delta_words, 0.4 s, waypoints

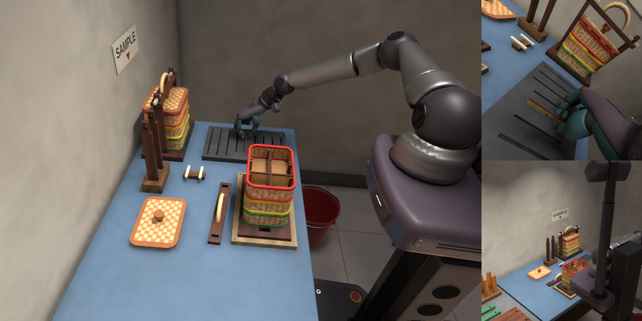R 65 675 977, 1 100 0, -100 1 5, 12, tips 15 33 125, 24 60 126, 6 60 125, -10 40 66, -21 39 59. Base. Camera 717, 4 63 77, 100 -6 0

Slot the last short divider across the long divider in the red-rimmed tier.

R right 0 close 12t501509499i497494499m498494499r500500500l500500500
